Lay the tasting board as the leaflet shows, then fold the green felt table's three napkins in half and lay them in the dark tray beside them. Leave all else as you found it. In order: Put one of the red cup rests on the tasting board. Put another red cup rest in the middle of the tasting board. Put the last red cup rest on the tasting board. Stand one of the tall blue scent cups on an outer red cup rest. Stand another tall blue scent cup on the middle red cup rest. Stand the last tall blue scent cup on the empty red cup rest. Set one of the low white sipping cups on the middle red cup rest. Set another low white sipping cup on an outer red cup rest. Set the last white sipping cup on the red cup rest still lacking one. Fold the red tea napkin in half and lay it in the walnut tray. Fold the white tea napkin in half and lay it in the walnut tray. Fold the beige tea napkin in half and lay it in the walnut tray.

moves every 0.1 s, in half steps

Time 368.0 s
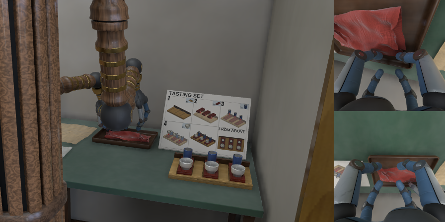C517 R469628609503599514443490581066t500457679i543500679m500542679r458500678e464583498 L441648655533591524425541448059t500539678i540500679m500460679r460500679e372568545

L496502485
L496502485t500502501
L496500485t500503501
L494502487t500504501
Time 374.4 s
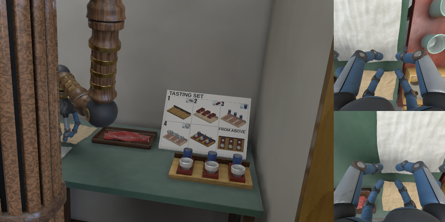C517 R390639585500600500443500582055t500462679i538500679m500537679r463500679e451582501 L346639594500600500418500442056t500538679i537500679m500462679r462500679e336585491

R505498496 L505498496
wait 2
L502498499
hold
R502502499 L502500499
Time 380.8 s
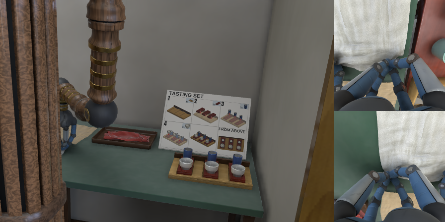C517 R390653585500600500442500582002t500495677i513499669m503517676r488505678e451582501 L347652592500600500418500443007t500514671i507501682m500488671r494502682e335585489

Rr539495470 L500502497t500509508m500490509
R500502497t500525482 Lt500500502m500499503r506499497
Lt500496501m500503501
Lt500495500m500505500
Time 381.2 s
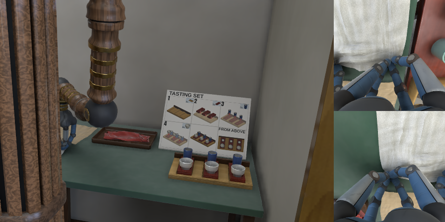C517 R390653585500600500442500582001t500496677i513499669m503516675r488505678e450582501 L347652592500600500418500443023t500522679i507500683m500480679r493501683e335585489

R500500497 Lt500495500m500505500r504499498
R502498499 L502500499t500494500i495500498m500505500
R502496499 L502496499t500494499i496500498m500505499
R502494499 L502494499t500493499m500506499
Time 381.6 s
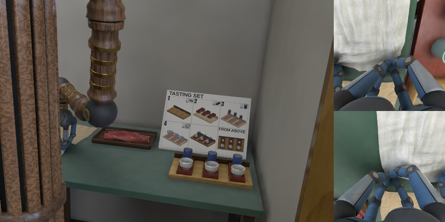C517 R390652585500600500442501582001t500496677i513499669m504516675r488505678e451582501 L347652592500600500418500443012t500516679i508500683m500484680r492500683e335585489

R500492497 L500492497t500494499m500507499
R502490496 L502488496t500494499
R502488496 L502486496t500493499m500508499
R502484499 L502486499t500492499m500510499
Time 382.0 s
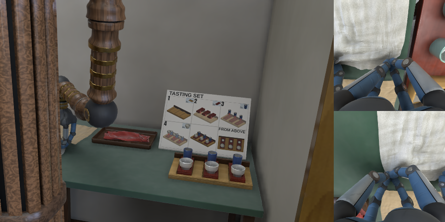C517 R390651585500600500442500582001t500496677i513499669m504516675r488506679e451582500 L347650592500600500418500443009t500513681i507499682m499485682r491499683e335585489

R502482499 L502484499t500491498m501512499
R502480499 L502480499t500490499m501514497
R502478499 L502478499t500491498i495502498m501512494r507501497
R502476499 L502476499t500495496i499502496m501510493r504502495
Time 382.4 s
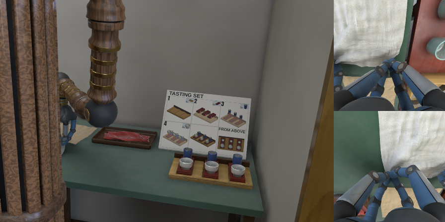C517 R390646585500600500442500582001t500496677i513499669m504516675r488506679e451582501 L347646592500600500418500443006t500510684i507498682m499485686r490498684e335585489

R500478497 L500476497
R500478497 L500478497i498503496
R502482499 L502482499t500491495i492502494m501515492r510502494
Lt500487493i484502491m501521488r517502490
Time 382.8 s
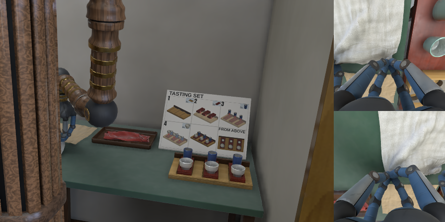C517 R390642585500600500442500582001t500496677i513499669m504516675r488506679e451582501 L347642592500600500418500443005t500511681i509498680m499486683r490499681e335585489

R502498499 Lt500490495i489502494m500516491r512501493
Lt500494497i495501497m500510495r506501497
Lt500495497
Lm500510495r506500497
Li495501497
Li494501497m499511494r507500496
hold
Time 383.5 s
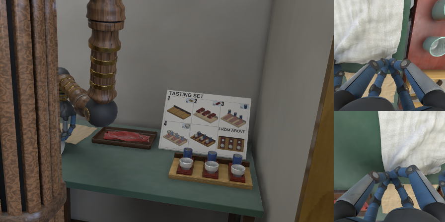C517 R390642585500600500442501582001t500496677i513499669m504516675r488506679e451582501 L347642592500600500418500443006t500511681i509498680m499486683r490498681e335585490

R502500496501500502500 Lt500499498i500501498m500505495r501501497
R503502497 L502498496t500516501i515501500m500490498r486501499
R502504499501500504500 L503498495t500526499i528501500m500476498r480501497
R502504499502500506500 L506498495i530500500m500473501r471500500
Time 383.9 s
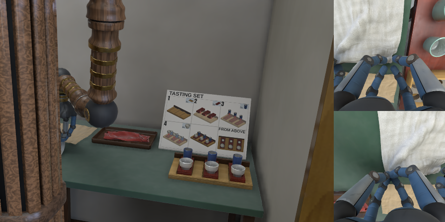C517 R390643585498600500442499582001t500496677i513499669m504516675r488506679e451582500 L347642592500600500418500443038t500530681i526499679m499473680r477499678e335585489

R503506497502500509500 L506496495t500516498m500481499
R503508497503500510500 L505496493i510500500
R503510497504500512500r539494469 L505498493i503501500
R503510497504500512500 L505498493r499500500
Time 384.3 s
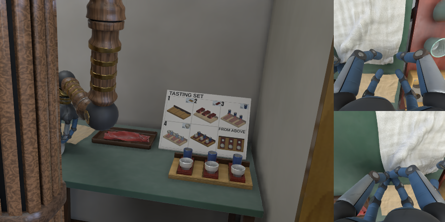C517 R390645585490600502443493582001t500496677i513499669m504516675r488506679e452583496 L348641591500600500418500443062t500541679i540499679m499460679r459499679e335585489

R503510497502502512500 L505498493
R503510497502502512500 L505498493502500499500t500499500i499501500m501501500r501501500
R504508499503500510500 L505498493
R503508497502500509500 L505498493
